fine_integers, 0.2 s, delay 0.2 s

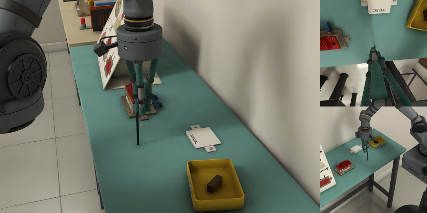R 466 214 100, -1 0 -100, 64 -77 0, 10. Base. Camera 297 -572 550, 23 84 -49, 96 -27 -2
46629,21353,10026,29539,10684,-148,1003,0,0,0

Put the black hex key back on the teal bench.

49503,17891,8473,29539,10703,-92,49,-22,5,2
